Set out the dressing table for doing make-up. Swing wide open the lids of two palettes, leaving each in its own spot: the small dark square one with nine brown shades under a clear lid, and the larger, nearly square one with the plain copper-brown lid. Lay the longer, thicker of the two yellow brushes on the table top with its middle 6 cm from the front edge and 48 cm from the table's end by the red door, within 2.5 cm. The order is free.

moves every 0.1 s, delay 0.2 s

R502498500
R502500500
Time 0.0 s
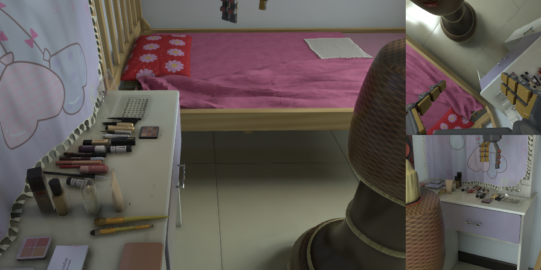C537 R533574485500600500430500428132e610439454

R501504500e496508501
R501510500e497514501
R502516500e497520501
R502520500e496522502
R502525500e494524503
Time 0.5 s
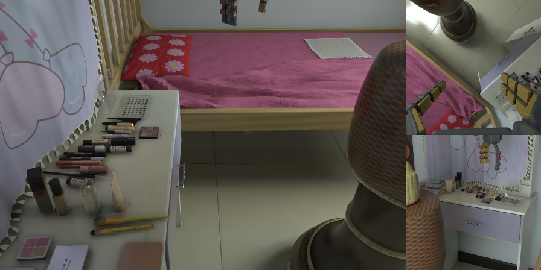C537 R533576485500600500430500428132e610442454

R501523500e495523502
R502519500e497522501
R502517500e498521501
R502519500e497522501
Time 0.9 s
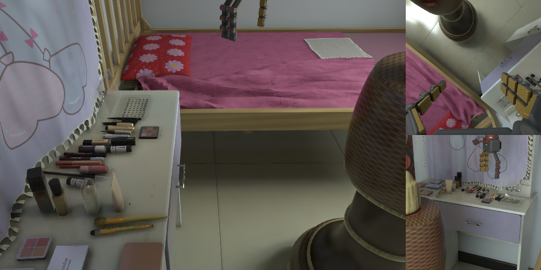C537 R533587485500600499430500428132e609451454

R501520500e496523501
R501520500e496523501
R501519500e497522501
R502519500e497522501
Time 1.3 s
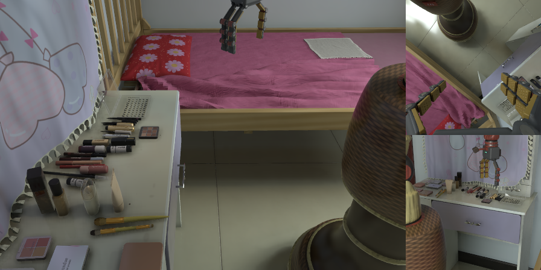C537 R533596485500600500430500428132e609460454

R502518500e497522501
R501517500e497521501
R501516500e497521501
R501518500e497521501
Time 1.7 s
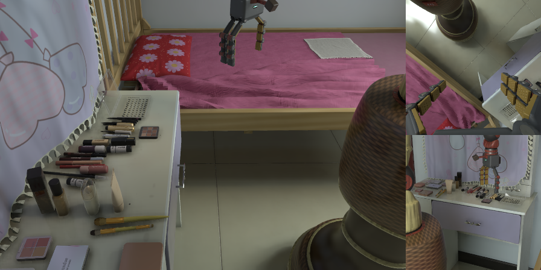C537 R533605485500600500430500428132e609469454

R502519500e497521501
R502517500e497521501
R501514500e499520500
R501510500e500518500
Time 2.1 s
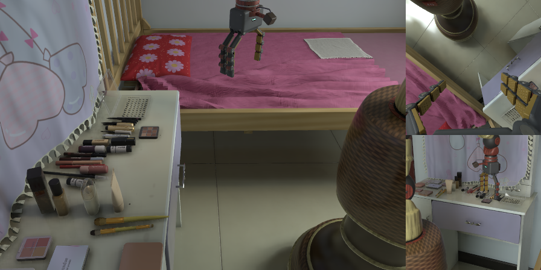C537 R533614485500600500430500428132e609478454

R501505500e499511500
R501500500
hold
hold
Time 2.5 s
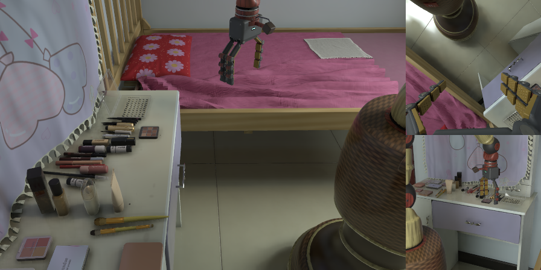C537 R533619485500600500430500428132e610484454

hold
R501499498500499500460
R497500489500495501460
R491501477500489501460
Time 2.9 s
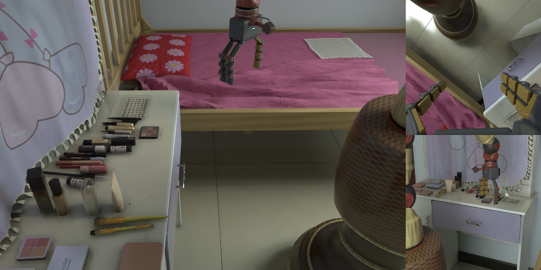C537 R533619485500600500430500428132e610484454

R484502462500482501500
R479503450499477501500
R478504445499475502461
R477504445499474502500
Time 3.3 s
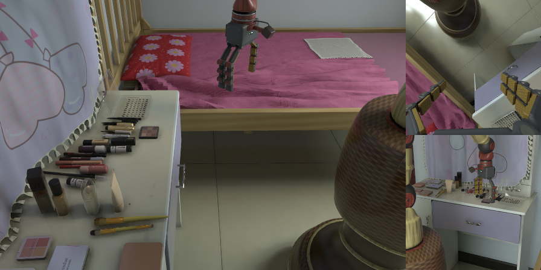C537 R529620475500600500443500418129e608485450

R478503445498474502500
R477503445498474502500
R477503446498474502500
R477504445498474502500
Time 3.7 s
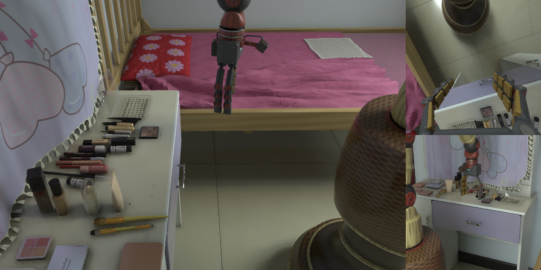C537 R519622451498600499478499402097e602487443

R477504445498474502500
R477503445499474502500
R477503445499474502500
R477503445498474502500
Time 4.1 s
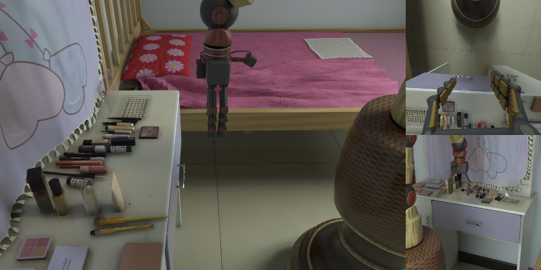C537 R509624427497600497517497402090e594491434

R477504445498474502500
R477504445498474502500
R477504445499474502500
R477503445499474502500
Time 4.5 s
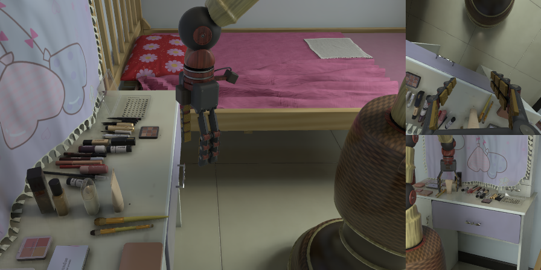C537 R499627403497600495554497416090e586497424

R477503445498474502500
R477503445498474502500
R477503446498474503500
R477503446499474503500
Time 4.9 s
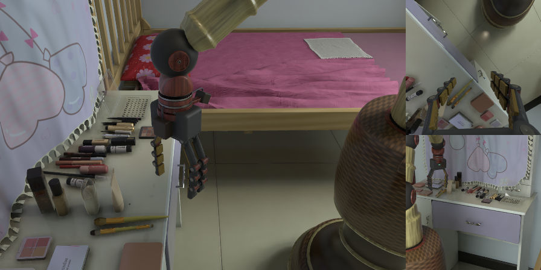C537 R489629378498600493582497443090e577506412

R477503446499475502500
R478503447499476502500
R483503458498480502500
R489501471498486502500
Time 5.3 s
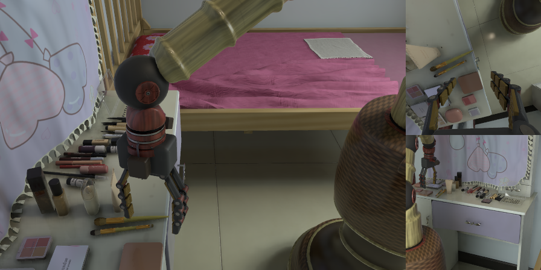C537 R478631354499600491598499479090e568520400

R495499486499493501500
hold
R502498501499500501500
R502498501
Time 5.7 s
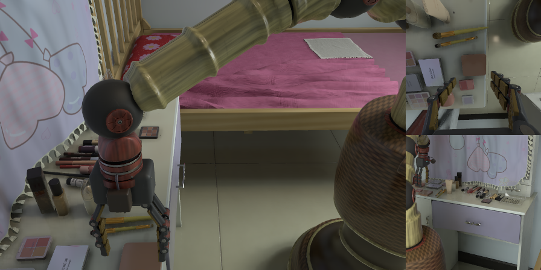C537 R473633340500600490600500501090e563531393

hold
hold
hold
R502497501
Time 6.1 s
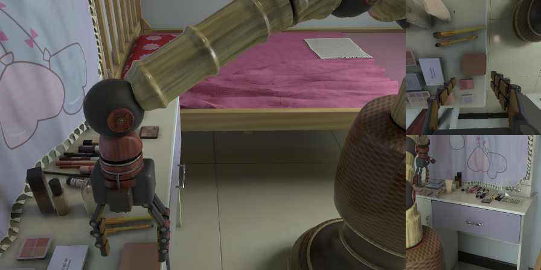C537 R473633341499599489600501502090e564530393

R502496501
hold
hold
hold
R500505502
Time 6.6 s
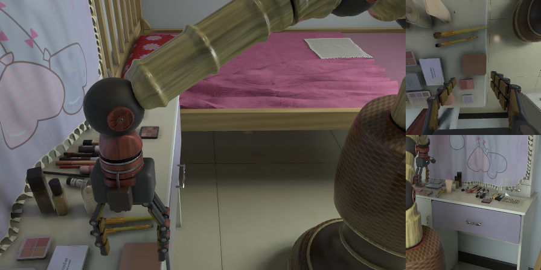C537 R473632341499599489600501501090e564530393

R498512504
R496519505500501500500
R496521505
R499516503
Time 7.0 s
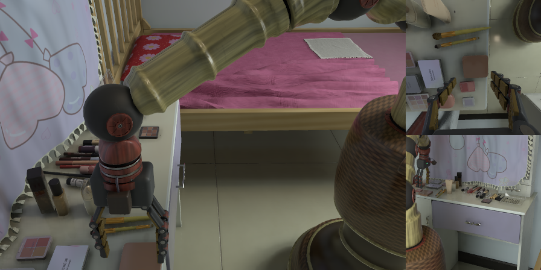C537 R472636342499599489600501501090e563532393

R501507501
R502501500
hold
hold
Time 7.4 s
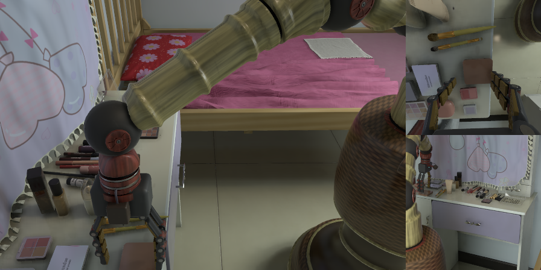C537 R470643343499599489600501501090e561536393

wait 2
R502499500
R502500500
R502500500
R501500500
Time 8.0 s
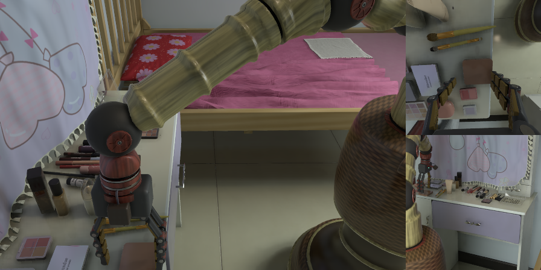C537 R471643343499599489600501501090e561536393

R501500500
R502500501
R502500501
R501500500
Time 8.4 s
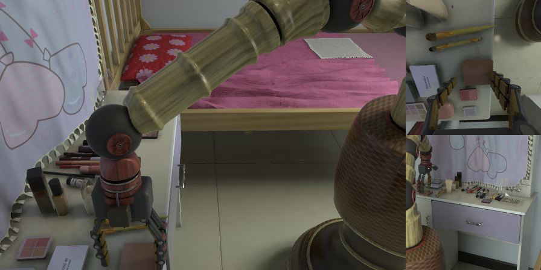C537 R471644343499599489600501501090e560537393

R501500500
R501500500
R502500500
R502498500
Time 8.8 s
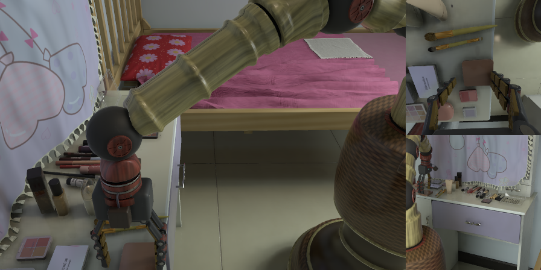C537 R470645343499599489600501501091e560537393

hold
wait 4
R501497500500500500510
R502496500
R506495502
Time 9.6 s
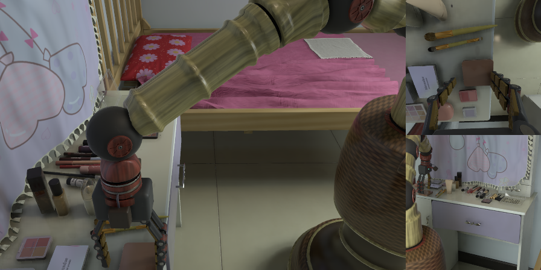C537 R471645343499599489600501501090e560537393

R510495503
R508497502
R504501500
R501504500
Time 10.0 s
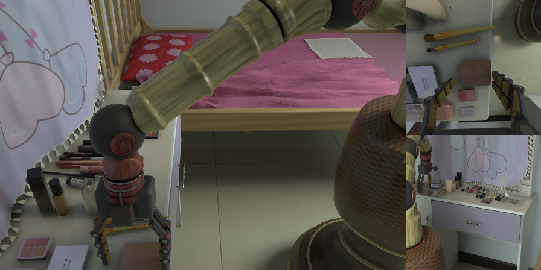C537 R472644343499599489600501501100e561534393

R501504500
R501502500
R502501500
hold
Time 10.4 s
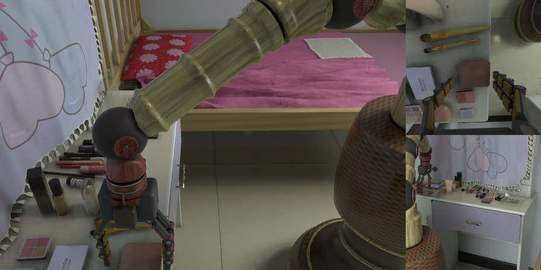C537 R473646343500599489600500501100e561535393

hold
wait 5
R502497500500500500468
hold
hold
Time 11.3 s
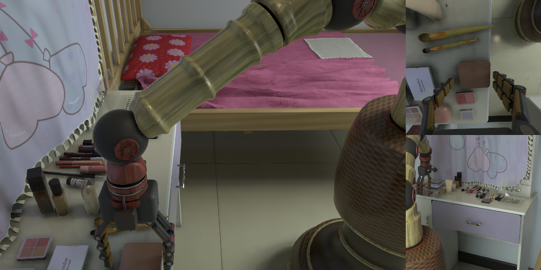C537 R473647343500599489600500501100e561536393

hold
hold
hold
hold
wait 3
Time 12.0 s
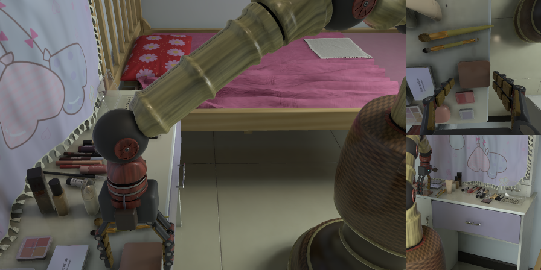C537 R473646343500599489600500501097e561536393

hold
hold
hold
hold
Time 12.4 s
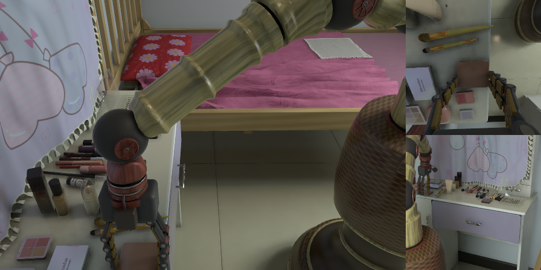C537 R473646343500599489600500501079e561536393

R502499501498500501500
R502499502493500501500
R502500503489500500500
R501502503488500500500
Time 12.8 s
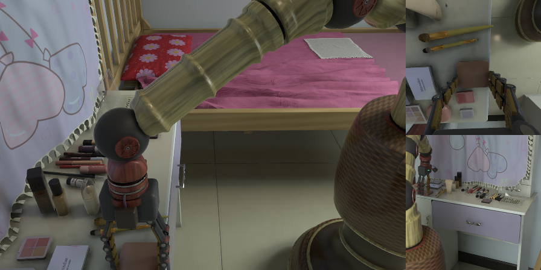C537 R473646343499599487600501501079e561535394

R501504502488500500500
R502505502487500501500
R502503502487499501500
R503500503487499501500
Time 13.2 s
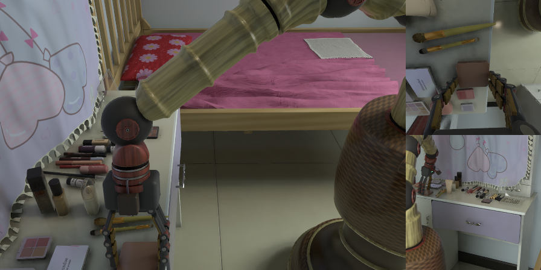C537 R473646344500596471600500500080e561532399

R502500504486500500500
R502500504486500500500
R502501504486500501500
R502501503486500501500
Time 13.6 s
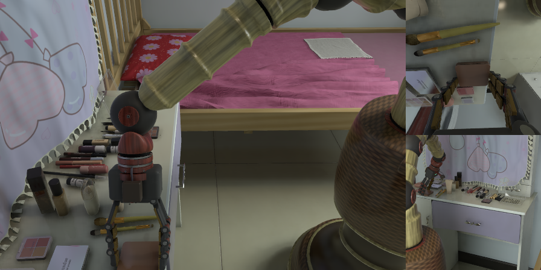C537 R473646345500588453600500500080e560531406

R502500503489500501500
R502500502494500501500
hold
hold
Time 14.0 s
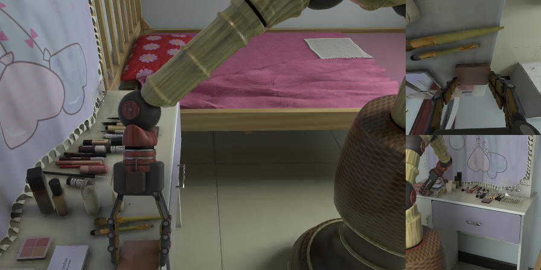C537 R473646347500579439600500500079e559533411

R501498500500500500500
hold
hold
hold
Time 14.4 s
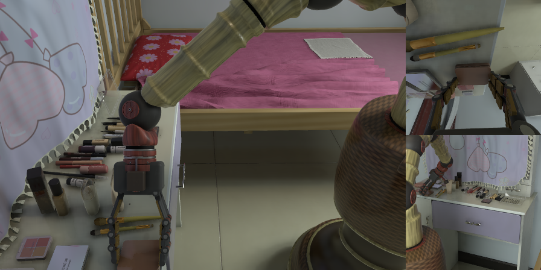C537 R473646347500579439600500500079e559533412

R502498500500500501513
hold
hold
hold
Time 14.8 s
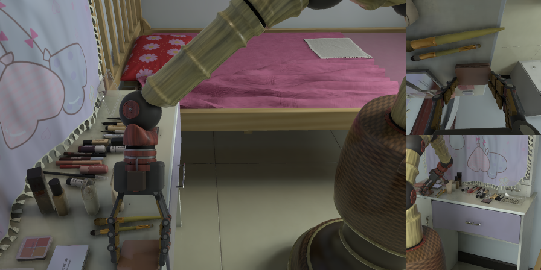C537 R473646347499579438600500500079e559533412

hold
hold
hold
R501496500
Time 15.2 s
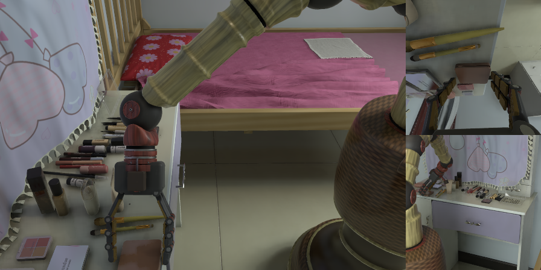C537 R473646347500579438600500500092e559532412

R501493500
R502489500
R502486500
R502489500
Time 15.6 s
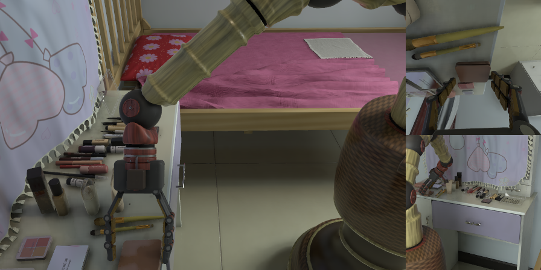C537 R473644347499579438600501500092e559532412

R501494500500499500500
hold
hold
R501496500499506497460
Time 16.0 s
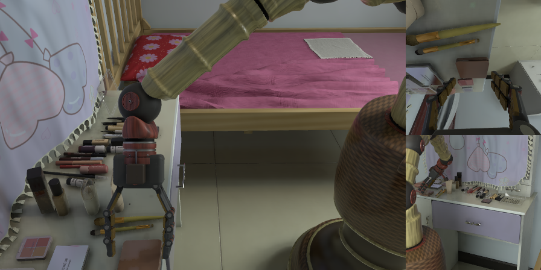C537 R473641347500579439600500501092e560530412

R500494500498512493460
R498492501497518488460
R497491501497523485500
R496491501496525484500
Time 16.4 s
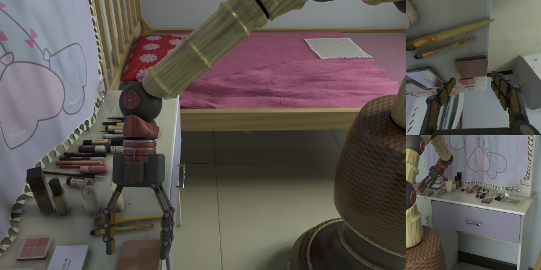C537 R472640347498578437599493488092e560529413

R496490501496525484460
R496490501496526483460
R497491501496526483460
R497492501496525483460
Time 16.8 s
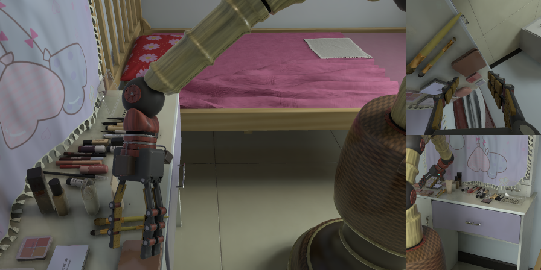C537 R470637347493575435583468454071e561527414

R497492501496525483460
R496494501496526484460
R497498501496526484460
R497501500496525483500
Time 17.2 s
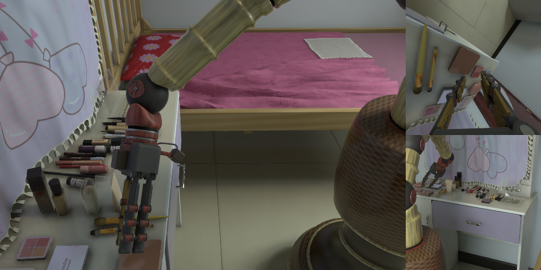C537 R468634347487574434548447431035e562524414

R497503501496525483500
R497503501496526483500
R497501501496526483500
R498501500497526483500
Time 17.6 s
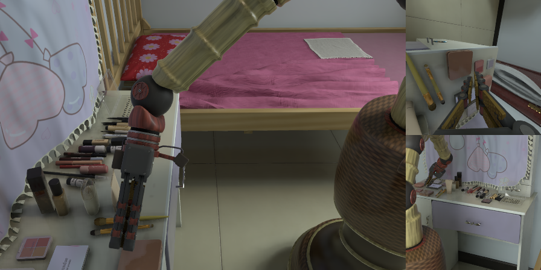C537 R466636348481575436504436424000e563522414

R498502501497526483500
R497502501496526484500
R498502501496525484500
R499501501497520487500
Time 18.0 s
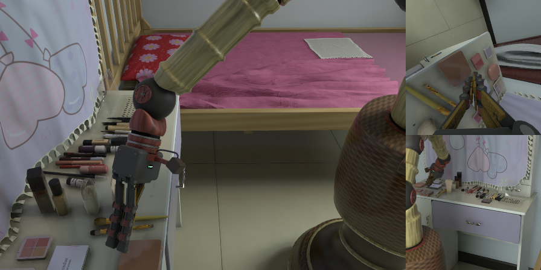C537 R464637348476577441459437434000e563521412

R499500501498514491500
R500500501499507495500
R501498500
hold
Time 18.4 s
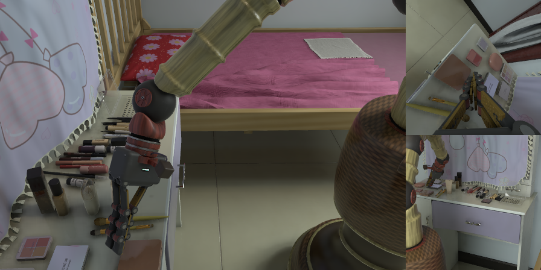C537 R463639348475579444433444451000e563521411

hold
R502504500
R501509500
R501511500
R501509500
